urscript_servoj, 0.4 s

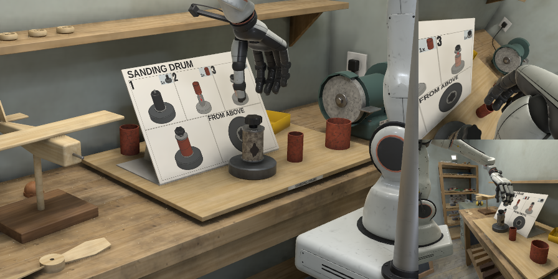R joints -9 -1 108 -64 88 70, 543 -51 238, -1 0 -100, 24 -97 -1, 78, tips 21 17 176, 30 116 178, 6 116 178, -18 117 173, -39 119 155. Torso joints 517. Base. Camera -655 1157 660, 71 -63 -31, -66 -75 0
servoj([-0.1630, -0.0149, 1.8798, -1.1174, 1.5376, 1.2299])
rq_move(110)
set_thumb([0.021, 0.017, 0.176])
set_index([0.030, 0.116, 0.178])
set_middle([0.006, 0.116, 0.178])
set_ring([-0.018, 0.117, 0.173])
set_little([-0.039, 0.119, 0.155])
set_torso([0.517])
set_base([0.000, 0.000, 0.0000])

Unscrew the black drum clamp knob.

servoj([-0.1580, 0.2159, 1.6533, -1.2036, 2.0068, 1.5053])
rq_move(137)
set_thumb([0.021, 0.024, 0.176])
set_index([0.030, 0.108, 0.178])
set_middle([0.006, 0.108, 0.178])
set_ring([-0.018, 0.109, 0.173])
set_little([-0.039, 0.113, 0.155])
